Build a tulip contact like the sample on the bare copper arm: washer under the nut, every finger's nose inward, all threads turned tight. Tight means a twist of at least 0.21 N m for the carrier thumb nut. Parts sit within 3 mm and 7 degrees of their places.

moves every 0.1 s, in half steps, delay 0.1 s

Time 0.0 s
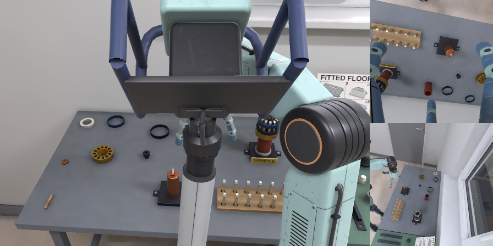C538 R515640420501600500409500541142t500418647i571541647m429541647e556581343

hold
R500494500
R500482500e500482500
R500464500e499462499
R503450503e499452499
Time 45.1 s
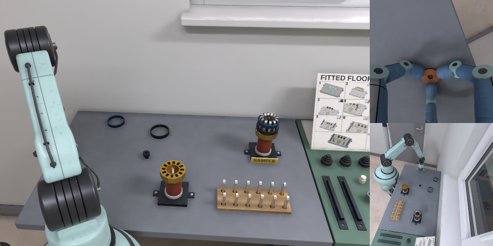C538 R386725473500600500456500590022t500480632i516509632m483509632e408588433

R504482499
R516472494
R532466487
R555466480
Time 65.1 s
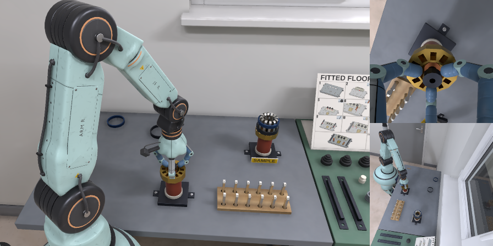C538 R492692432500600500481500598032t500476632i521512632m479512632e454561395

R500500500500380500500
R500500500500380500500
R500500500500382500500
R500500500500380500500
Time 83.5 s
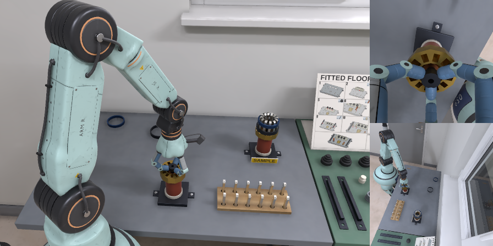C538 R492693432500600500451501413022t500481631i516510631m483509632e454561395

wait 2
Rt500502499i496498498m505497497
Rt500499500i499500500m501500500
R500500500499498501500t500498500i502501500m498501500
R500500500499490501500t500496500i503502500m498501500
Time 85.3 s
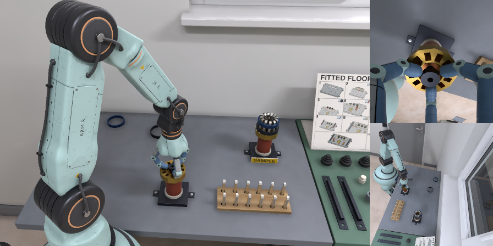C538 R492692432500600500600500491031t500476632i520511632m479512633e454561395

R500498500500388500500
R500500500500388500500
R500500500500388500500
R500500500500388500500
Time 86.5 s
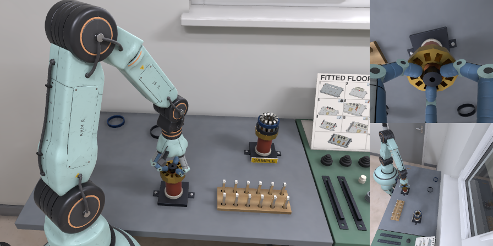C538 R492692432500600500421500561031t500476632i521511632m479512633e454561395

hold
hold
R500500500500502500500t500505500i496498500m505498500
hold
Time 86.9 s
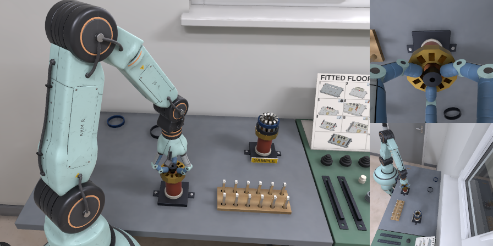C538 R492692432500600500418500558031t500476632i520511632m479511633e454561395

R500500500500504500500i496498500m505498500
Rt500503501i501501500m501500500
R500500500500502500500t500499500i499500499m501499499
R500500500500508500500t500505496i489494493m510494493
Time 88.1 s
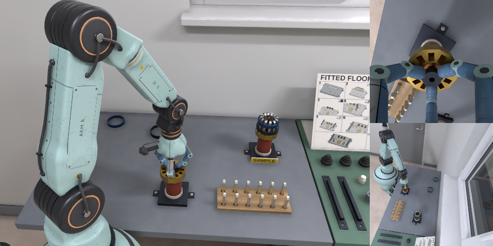C538 R492692432500600500527500596022t500482631i518509632m485510632e454561395

R501500501500598500500
R503500500501596501500
R501500501501584501500
R501500501500570500500
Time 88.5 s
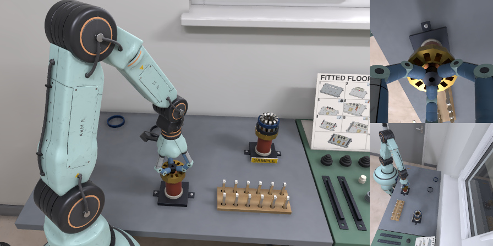C538 R492692432500600500579500562022t500482631i519508632m485510632e454561395

R501500501500562500500i476491482m520486482
R501500501500564500500
R503500503500562500500
R503500503500562500500
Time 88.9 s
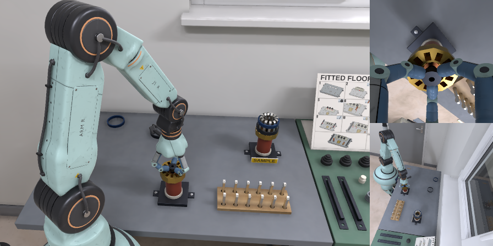C538 R492692432500600500599500514022t500482632i519508632m485510632e454561395

R501500501501564499500
R503500500501562499500
R504500502500562500500t500515489i475492482m520485481
R504500502500562500500
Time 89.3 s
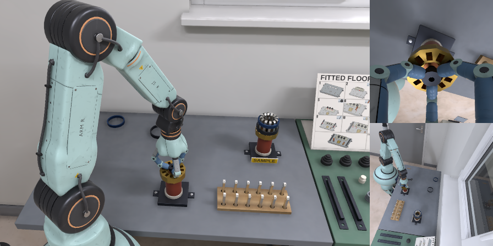C538 R492692432500600500594500467022t500482632i518507632m485510632e454561395

R504500502500562500500
R504498502500562500500
R504498502500562500500
R504498502501562499500i475493483m520485482
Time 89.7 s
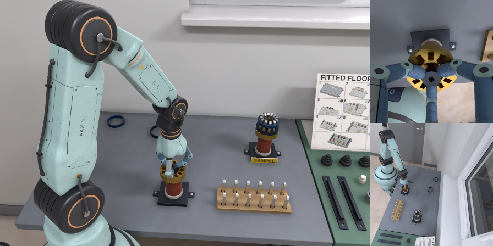C538 R492692432500600499574500433022t500481632i518507632m485510632e454561395

R504498502501562499500
R504498502500562500500
R504500502500548500500
R504500502500532500500i475495482m519483481
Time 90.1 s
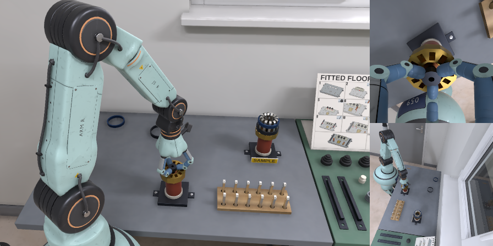C538 R492692432500600499539499408022t500481632i519507632m486511632e454561395

R501500499500500500500
hold
Ri474496482m518481481
hold
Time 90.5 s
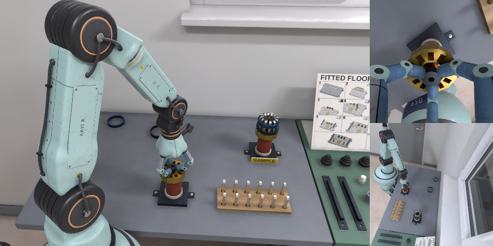C538 R492692432500600499537499407022t500481632i518508632m485511633e454561395

hold
Ri476494483m518483481
Rt500508495i488496493m510491492
Rt500499500i500499500m501500500
Rt500498500i502501500m498501500
Rt500496500i503503500m496502500
Rt500492500i507506500m491504500
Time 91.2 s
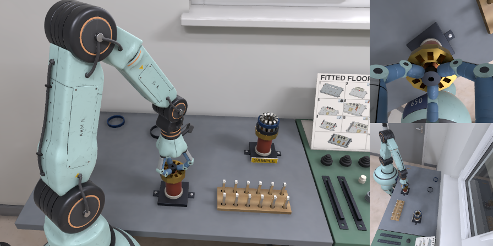C538 R492692432500600499536499407025t500479632i519508632m484512633e454561395

Rt500492500i505505500m491503500
Rt500496500m494501500
Rm498500500
Ri500501500
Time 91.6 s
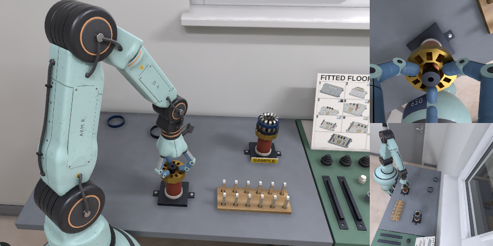C538 R492692432500600499536499407040t500471632i524513632m476515633e454561395

hold
R500494500
R500486500
R500478500
R500470500
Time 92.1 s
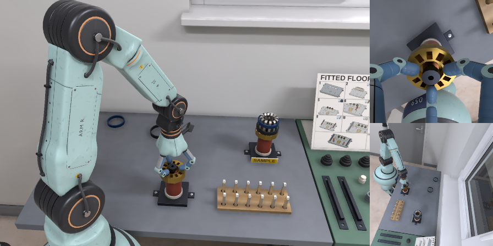C538 R492690432500600499536499407040t500472632i524514632m476514633e453560393

R501470501
R500476500
R500486500
hold
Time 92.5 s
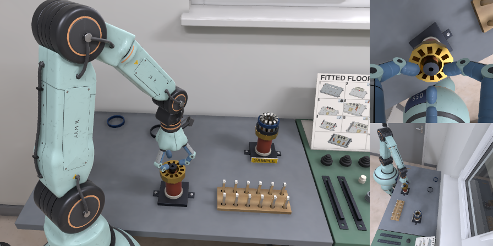C538 R492685432500600500536500407040t500472632i524514632m476514633e450558390

hold
hold
Rt500497503i502502503m498501502
Rt500486511i513508511m487507511
Rt500466516i530517516m470517516
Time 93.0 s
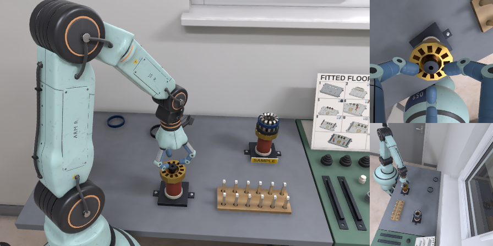C538 R492684432500600499536499407049t500467637i528517637m472516637e450558390

Rt500455510i540523510m460523510
Rt500466503i529516503m471517503
Rt500480498i518511498m481511498
Rt500492498
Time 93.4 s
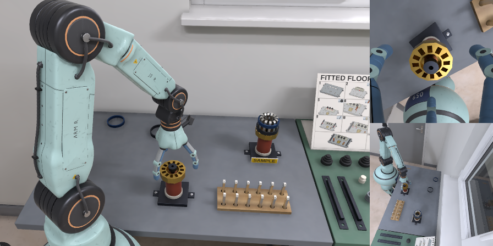C538 R492684432500600499536499407139t500422648i567539648m433539648e450558390

Rt500496499m496502499
hold
Rt500501500i499499500m501499500
R500496500t500514500i490494500m510494500
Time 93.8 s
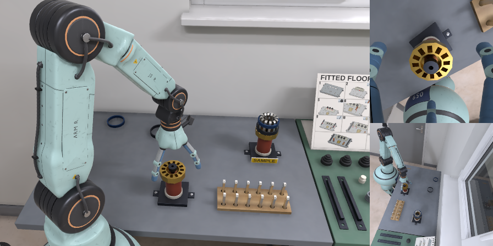C538 R492684432500600499536499407142t500418647i570541647m429541647e450558390

R504488499500498500500t500513500i490494500m510494500
R510482496500494500500t500510499i491495499m509495499
R519482494500490500500t500506499i491495499m509495499
R527490491500482500500t500505500i491494500m509495500
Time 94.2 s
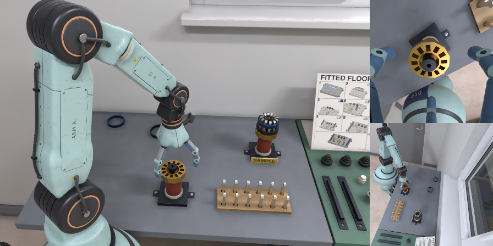C538 R493682432500600499539499408120t500432646i559534647m441534647e449558389

R536498489500474500500t500505500i490494500m510494500
R544506486500466500500t500506500i489494500m510494500
R550516484500458500500t500507500i490494500m510494500
R560526480500446500500t500508500i490494500m510494500
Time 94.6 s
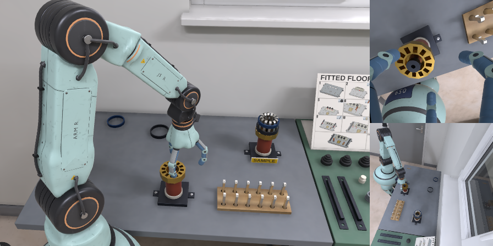C538 R503682428499600499562500421093t500441646i545526647m454526647e454559390

R570530479501434499500t500508500i490494500m510494500
R572534478501430499500t500508500i490494500m510494500
R567532479500434497500t500508500i490494500m511494500
R560532480499444499500t500511500i490494500m511494500
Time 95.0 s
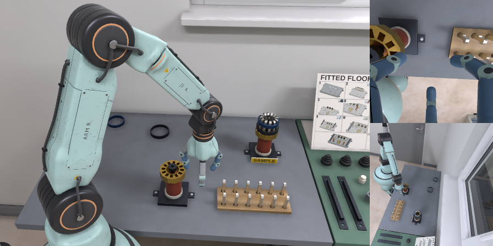C538 R518689424500600500591500459068t500451646i533519647m466519647e466563394

R556532481499452499500t500512500i489494500m511494500
R549532482501462499500t500512500i496497500m505497500
R542530486501470499500t500512500i496497500m504497500
R529528490499480499500t500512500
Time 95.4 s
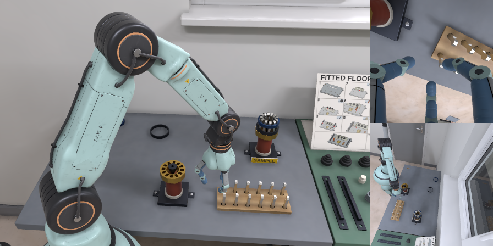C538 R529696420500600500599501488044t500466647i525514647m475514647e476568396

R517522495t500503499i492496498m508496498
R509512498500498500500t500504500i499500500m501500500
R501504499t500505499i494497498m506497498
Rt500510497i489494495m511494495
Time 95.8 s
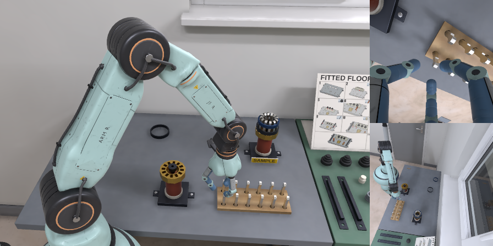C538 R531699419499600500600501492034t500472646i521512646m480512646e479570397

Rt500500501i502501501m498501501
hold
Rt500496502
hold
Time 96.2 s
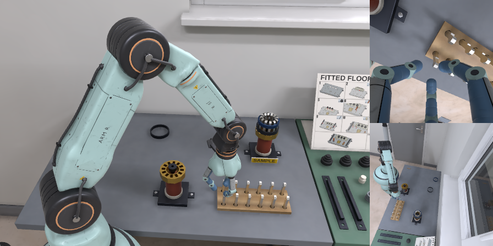C538 R531699419500600500600500492033t500474647i521512647m479512647e479570397

R500512500
R501532499
R503540500
R501536501
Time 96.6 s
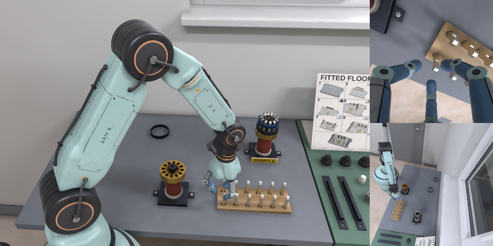C538 R532705419499600500600501492035t500474647i522513647m478513647e483573399

R500522500
R499508499
hold
R500500500
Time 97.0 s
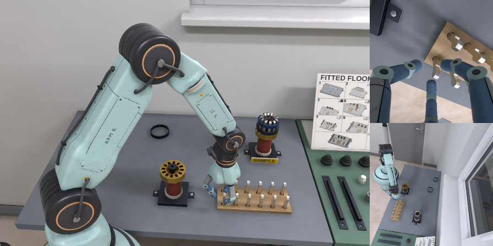C538 R531708419500600500600500492035t500474647i522513647m478513647e484574400

Rt500497500i499500500m501500500
Rt500492500i496498501m504497501
hold
Ri496497501m504497501
Ri496497501m505498501
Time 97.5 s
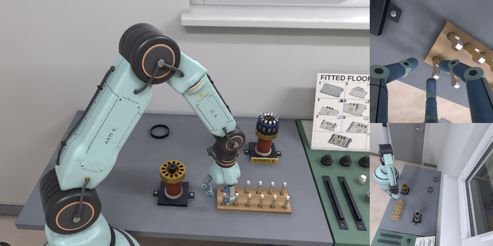C538 R531708419500600500600500492035t500467647i519511648m481510648e484574400

Ri496497501m505498501
Ri495497500m505497500
Ri494497499m506496499
Ri493496498m507496498
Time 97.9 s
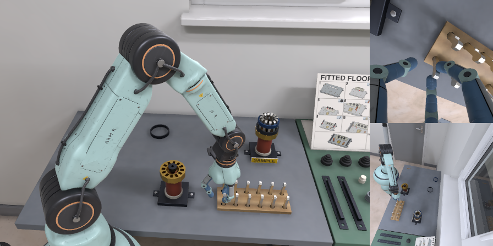C538 R531708419500600500600500492028t500466647i514508649m486508649e484574400

Ri493497498m508496497
Ri492498498m508497497
hold
Rm507499497
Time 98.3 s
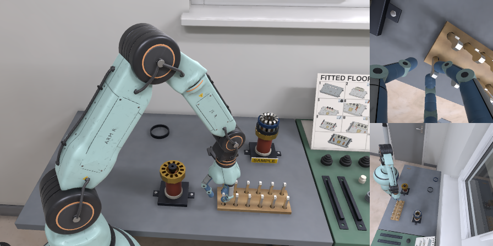C538 R531708419500600500600500492025t500466647i513506649m488505649e484574400

hold
R500490500
R500474500
R496448501500492500500
R491420502500482500500
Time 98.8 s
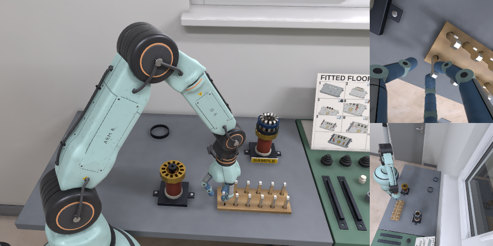C538 R532705419500600500600500492025t500466647i513506649m488505649e483573399

R480404505500466500500
R466398510500448500500
R447406513499430501500
R431414520499416501500
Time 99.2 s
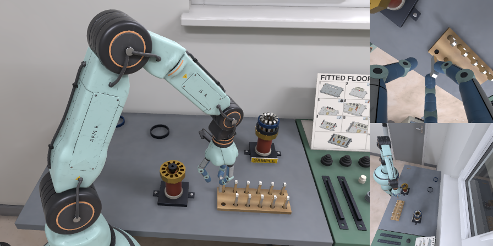C538 R527686420500600500599500517025t500466647i513506649m488505648e469564393

R416432523497410503500
R404448526497408503500
R400460527497410503500
R397468530498414504500
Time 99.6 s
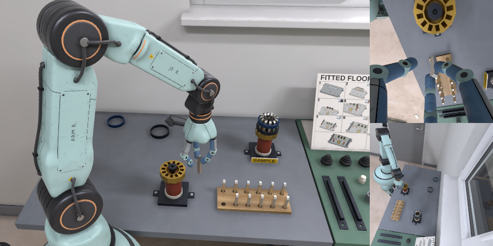C538 R510670425500600498568501573025t500466647i513506649m488505648e451558386

R404480526500428506500
R418494523500444503500
R438512519500460503500
R461532511500476503500
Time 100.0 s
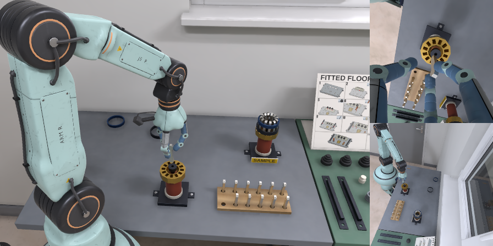C538 R488666431500600497516503599025t500466647i513506649m488505648e439555379

R480538508500488503500
R496534504
R500524500
R500510500
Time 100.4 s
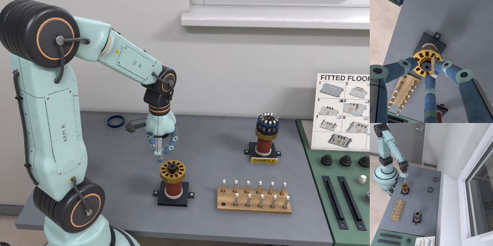C538 R484673432499600497508503600025t500466647i513506649m488505648e441556381

hold
hold
hold
R503502500503496503500
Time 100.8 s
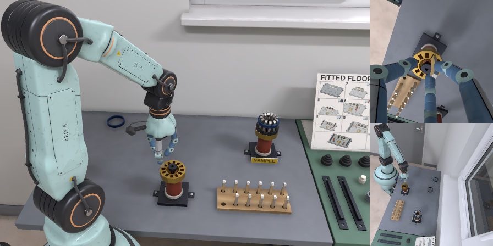C538 R484674432499600497508503600025t500466647i513506649m488505648e442556382

R507504499502490509500
R511504498502488511500
R509504498502492509500
R503506497
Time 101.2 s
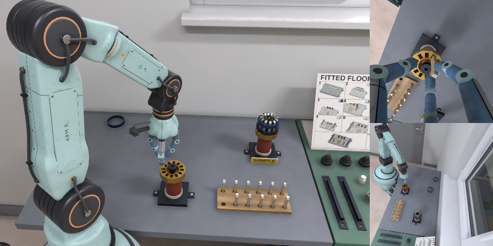C538 R486675432493600498502502600025t500466647i513506649m488505648e444557384

R500506500500498500500
R500504500
R500506500
R500510500
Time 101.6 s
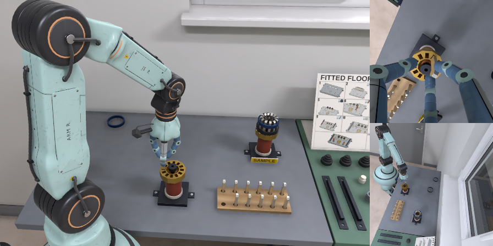C538 R486676432492600499501501600025t500466647i513506649m488505648e445557385

R500510500
R500510500
R500510500
R500512500
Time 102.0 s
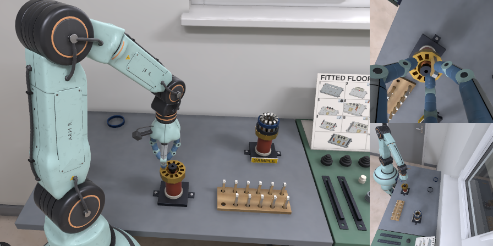C538 R486678432492600499501501600025t500466647i513506649m488505648e446557386

R500508500
hold
hold
Ri495499498m505499498
Ri499500500m501500500
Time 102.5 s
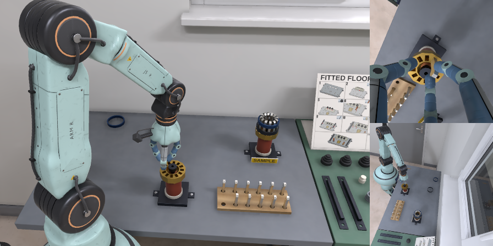C538 R486680432492600498501502600025t500466647i513506649m488505648e447557387

Rt500498500i501501500m499501500
R500498500t500496500i503502500m497502500
R501484499500502500500i504502499m496502499
R504470499500504500500t500501500
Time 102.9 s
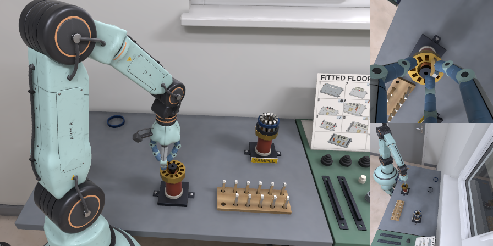C538 R486679432492600499501502600030t500464647i515507650m486506649e446557386

R514462495500508500500t500506500i506504499m493505499
R529462493499516499500t500509500i508506498m492507499
R550482489499532499500t500508500i505505498m494506499
R567508484496546498500t500505500
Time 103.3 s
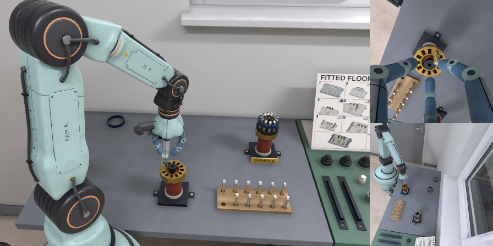C538 R489672431493600499508502600035t500469647i521510648m480510647e444556383

R586530481494566497500m499501500
R597546479496580496500
R603554476497592494500i499500500m501500500
R607554475496598493500
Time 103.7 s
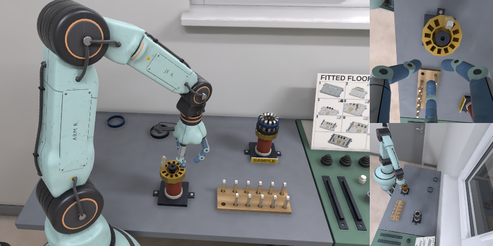C538 R509679426494600500559504581037t500474647i523513647m477513647e459561391

R607554475496596493500
R604556475497592494500
R590560480499580493500
R574564483500564494500
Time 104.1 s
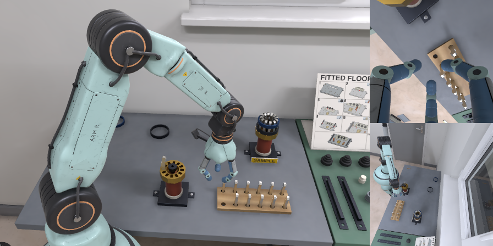C538 R532691420497600500597503523036t500474647i522513647m478513647e478569396

R547566489500544497500
R527564494500528497500
R511550498
R501534499500504497500
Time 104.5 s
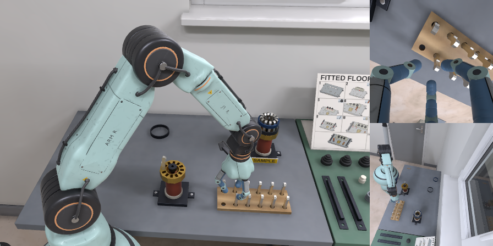C538 R541703418499600500600501495036t500474647i522513647m478513647e487576398

R499518499
R499506501
hold
R500500500
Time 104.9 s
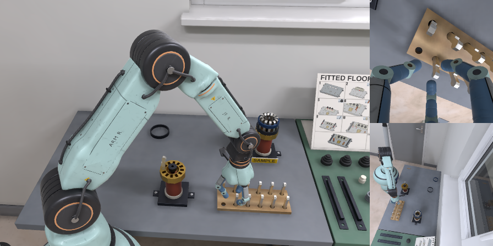C538 R542708418500600500600500493036t500474647i522513647m478513647e490578399

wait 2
Rt500492500i496497501m504497501
hold
Ri496497501m504498501
Ri496498501m505498501
